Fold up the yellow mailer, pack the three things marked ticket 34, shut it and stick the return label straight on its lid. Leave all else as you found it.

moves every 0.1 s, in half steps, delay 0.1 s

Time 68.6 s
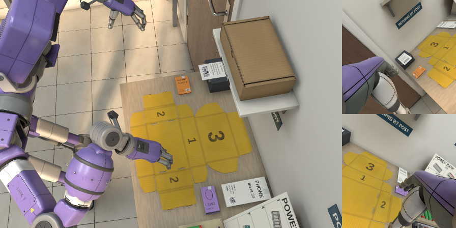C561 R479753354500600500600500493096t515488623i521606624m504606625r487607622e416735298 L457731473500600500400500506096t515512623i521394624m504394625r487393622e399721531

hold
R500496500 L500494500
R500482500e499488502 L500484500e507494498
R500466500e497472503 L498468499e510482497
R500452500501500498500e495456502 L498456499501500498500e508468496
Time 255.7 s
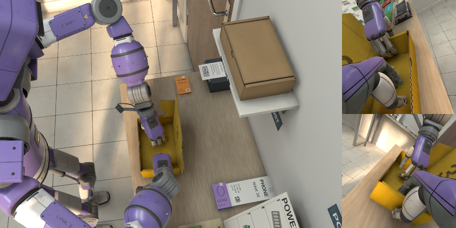C561 R485795357500600505492495599022t515531623i521568625m504568624r488567621e455715276 L475796393491599513448484584028t515474624i522428626m504432625r488432621e446693457

R502502494510500501500t501512497i499490498m500494499 L494424487497492501500t500504500i499501499m500496500r500496500e472488539
R499504497t501513496i499490497m500494498r500497499 L486438474489480501500t500504500i499505498m500496500e472514539
Rt501514496i499489497 L481452464483472501500i500506498e474526533
Rt501516495i500488497m500493498 L476470460481468500500i500504499
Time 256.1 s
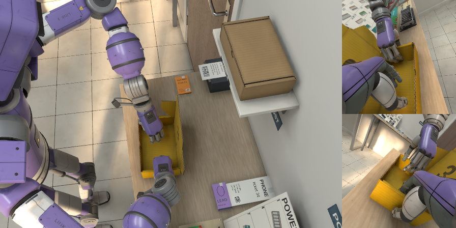C561 R485795356499599512491488599019t515532623i521566625m504566625r488565621e453717274 L474783391491599510443486581035t515477624i521424626m504429625r488429621e441692464

Rt501517495i500488497 L478480459480468495500
Rt501518494i500487496 L482488460480468491500
Rt501519494i500486496m501493498 L484494461481472483500
Rt501520493m501492497r500497500 L486502466481474476500
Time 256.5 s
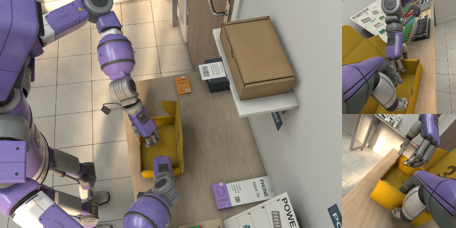C561 R485795356499599512492488599018t515532623i521565625m504566625r487565621e453717274 L469778382493600495426498567035t515478624i521428625m504428625r488428621e436702468

Rt501521492i499485495 L488506466479476474500
Rt501522492 L488508466480476472500
Rt502523491i499484495m500492497r501496499 L490508467482478473500
Rt502524491m500491497 L488508466482478473500
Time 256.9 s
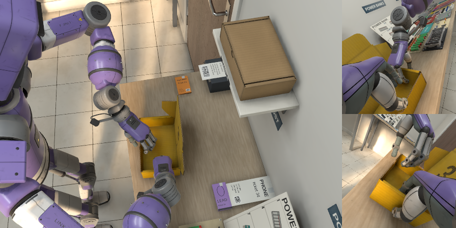C561 R485795356499599512492488599018t515532623i521565625m504565625r487564621e453717274 L468778374512598482417520551035t515478624i521428625m504428625r488428621e430719469

Rt502525490i500483494 L490508467480478472500
Rt502526489m501491496r500496499 L489508464481478470500e470580464
L490508467484478473500
Rt502528488i499483493r500496499 L489508469485480476500
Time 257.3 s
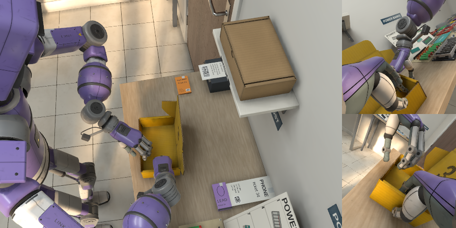C561 R485795356499599512492488599017t515533623i521564625m504564625r488564621e453717274 L466779367534590473416542534035t515478624i521428625m504428625r488428621e424736463

L493506477487484481500
Rt502529487i499482493m500491496r500496499 L495504484490490486500
Ri499482493m500491497r500496499 L498502493494494492500
Ri499482493m500491497r500495499 L499502497
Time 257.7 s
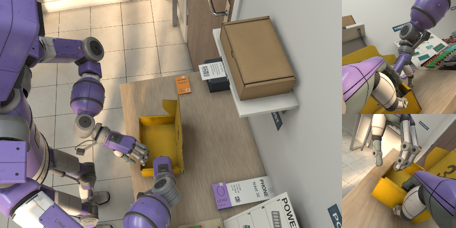C561 R485795356499599512492488599006t515540621i521560623m505561623r488561620e453717274 L465780361550582470420556520035t515478624i521428625m504428625r488428621e419747457

Rt503524489i499482493m500491497
Rt503523489m500492497r501496499
Rt502521491i501484494m500493498
Rt502517493i502487496m500495498
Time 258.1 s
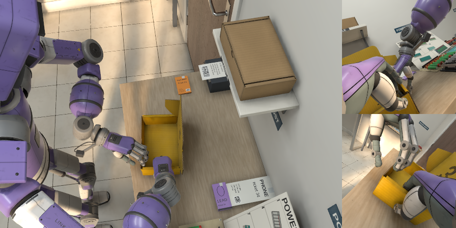C561 R485795356499599512491488599004t515540622i518559623m504559623r488558620e453717274 L465780361551580470420558518035t515478624i521428625m504428625r488428621e418748456

Rt501513495i501490497m500496499r500499500
R498500499t500509497i500492498m500497499
R496500499t499505498i500494498m500499499
Rt499503500i500496499m500499500
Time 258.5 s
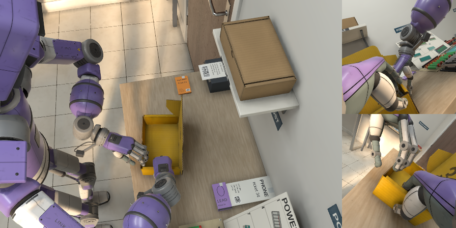C561 R485795357499599512492488599005t516539622i521559624m504558624r488558620e453717274 L465780361551580470420558518035t515478624i521428625m504428625r488428621e418748456

Rt498501500i500497499m501500500r499500500
Rt499503500i500495499m500499501
Rt499503499i500496499m500499500r500501500
Rt499502499r500501501
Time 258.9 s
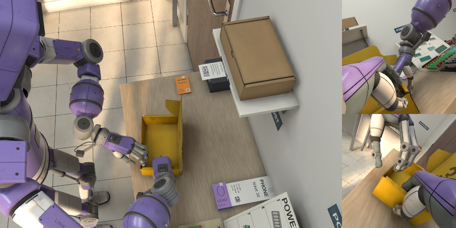C561 R484795356499599512492488599007t515538623i521559625m504559624r487558620e452717273 L465780361551580470420558518035t515478624i521428625m504428625r488428621e418748456

Ri500497499
Rt499500500i500498500r500501501
Ri500499500 L502506501500504500500
Rt500500501 L506512502500508500500
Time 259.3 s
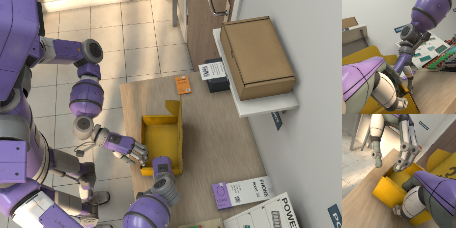C561 R484795356499599512492488599007t515537623i521559625m504559624r487559621e452717273 L465780361551581470420558518035t515478624i521428625m504428625r488428621e418748456

Rt500500501i500499500m500500501 L511520506500512500500
Rm500501501 L512524508500514500500
Rt500499500i500500499 L508528507500510500500
L503526503500506500500
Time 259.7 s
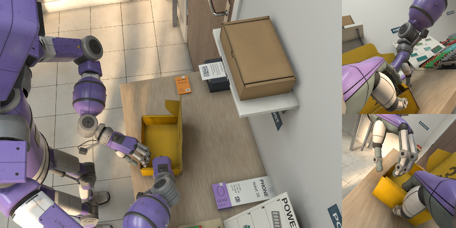C561 R485795356499599512492488599009t515536624i521560625m504559625r488559622e452717273 L467784362549581466422558524035t515478624i521428625m504428625r488428621e418746459

R500502500i500499500 L500524500e499502497
Rt500501500 L499522502e501500496
L501526503
R502504501 L503530503
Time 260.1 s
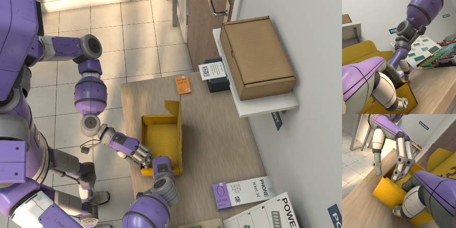C561 R484795356499599512492488599010t514535624i521560625m504559625r488559622e452717274 L467787362549580464423559526037t515478624i521424625m504428625r488428621e418745459

L503532503i499508500
L502534505i499511499
Rt501501500i500501500r500501500 L505532504i499515499
Rt501499500i500502500m500502500r500502500 Li498518498
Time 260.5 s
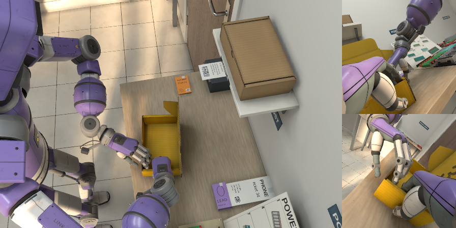C561 R484796356499599512492488599010t514534625i521559625m504559625r488559622e452717274 L466789362550578463425560526040t515478624i522417626m504428625r488428621e416746459

Rt501498500i500503500m500503500r500503500 Li497522498
Rt501498499r500503500 Li497524497
Li497526497
Li498528496
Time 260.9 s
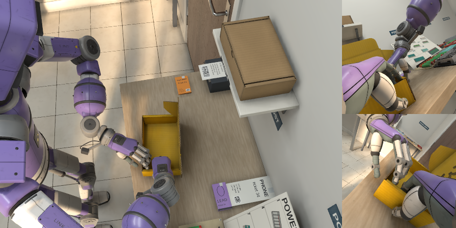C561 R484796357499599512492488599015t515532625i521562625m504562625r488562622e452717274 L466789362551577462425561525041t515478624i522417626m504428625r488428621e416747459

Li498529495
Li498530494
Li498531493
Li498532493
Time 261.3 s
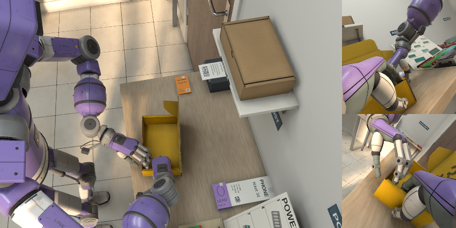C561 R484796357499599512492488599016t515531624i521562625m504562625r488563622e452717274 L467788362551577462425562525039t515478624i522420626m504428625r488428621e416747459

L503532503i498533492
Li499534491
hold
hold
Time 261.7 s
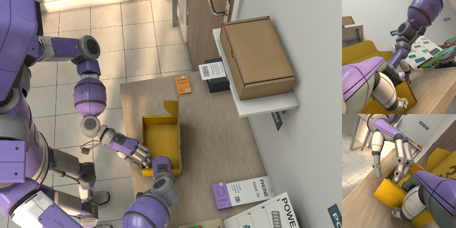C561 R484796357499599512492488599016t515531624i521562625m504562625r488563622e452717274 L467788362551577462426562525038t515478624i520422626m504428625r488428621e416747459

R504500499 Li499534490
Li498534490
R506500500
R504500499
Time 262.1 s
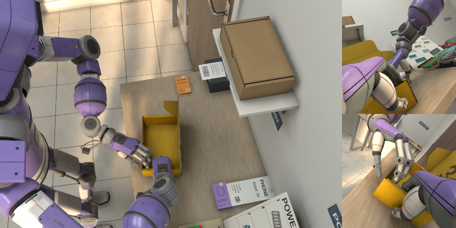C561 R484796357499599512492488599016t515531624i521562625m504562625r488563622e453717274 L467788362552577462425562524038t515478624i521423626m504428625r488428621e416746459

Li499534490
hold
L501530504508498509500i500534489
L499520504504500506500
L497500503
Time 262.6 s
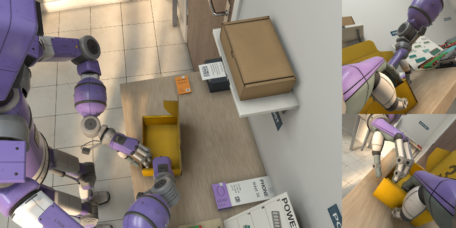C561 R485796356499599512492488599016t515531624i521562625m504562625r488563622e453718274 L468788362552577463426562524037t515478624i522424626m504428625r488428621e416747459

L489470502506498508500
R500498500t500503500i500497500m500497500r500496500 L485448518509492511500t500506500i497522492m500494500r500494500e514474515
R500496500t501508498i500495499m500497499 L492432548511486510500t500512500i500479506m500488500r500488500e512458534
R500498500t500500501i500499500m500499500r500499500 L496448579515484511500t500513500i500470508m500489500r500488500e498452550
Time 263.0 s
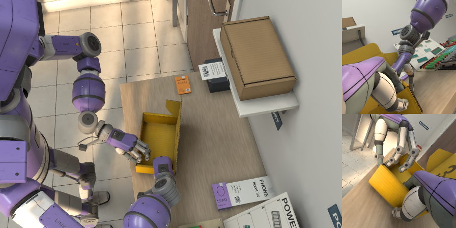C561 R485795356499599512492488599013t515533624i521561625m504561625r488561622e453717274 L466780365550580466422558524028t515482624i520452617m504425625r488425621e417745461

Rt500503499i500498499m500499499r500497500 L499470597517480512500t500508500i501469507m500493500r500493500e481454557
Rt501513496i499492498m500496499r500495500 L504498592516480508500t500502500i500482502e474466546
Rt502524490i499486495m500493497r500499500 L511530578514480503500e474486527
Rr500497500 L518556559513482500500i500497500e480504510
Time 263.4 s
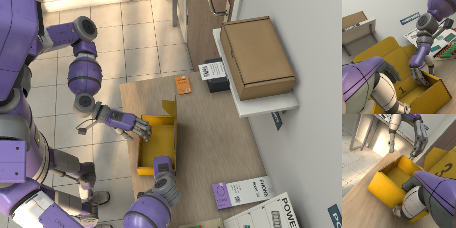C561 R485795357499599512492488599006t515537623i521558625m504558624r487557622e453717274 L466776384548586482416551519059t515491624i521418626m504416625r488415621e414735471

Rt502517493r500497500 L526560543509486499500e490510499
Rt502514495i500488496m501496499 L529548527507490498500
Rt501512496i500490497r500497499 L528534512
R504500501t501510496i500492497m500497499r500497499 L527516503500498500500
